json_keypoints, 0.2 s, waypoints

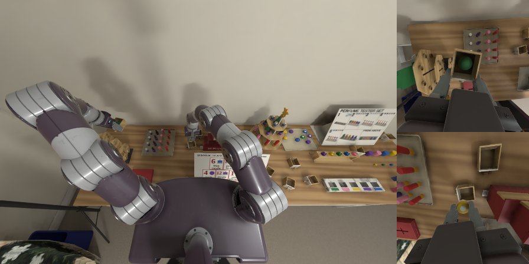R 486 53 132, -3 9 -100, 24 -97 -10, 28. L 435 465 339, 25 -7 -97, -25 -97 0, 52. Base. Head 0 57. Camera 14 3 946, 54 0 -84, 0 -100 0
{"right": {"points": [490.0, 41.7, 251.1, 480.3, 76.1, 134.1, 491.7, 29.5, 129.4]}, "left": {"points": [405.0, 472.7, 455.0, 425.8, 429.9, 339.1, 443.7, 499.6, 338.9]}, "base": [0.0, 0.0, 0.000], "head": [-0.001, 0.994]}

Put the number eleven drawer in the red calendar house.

{"right": {"points": [489.4, 43.6, 206.1, 483.9, 64.5, 87.7, 489.0, 45.3, 85.7]}, "left": {"points": [406.2, 473.4, 455.4, 427.2, 434.3, 339.7, 442.6, 494.4, 338.8]}, "base": [0.4, 0.5, 0.000], "head": [0.006, 0.994]}
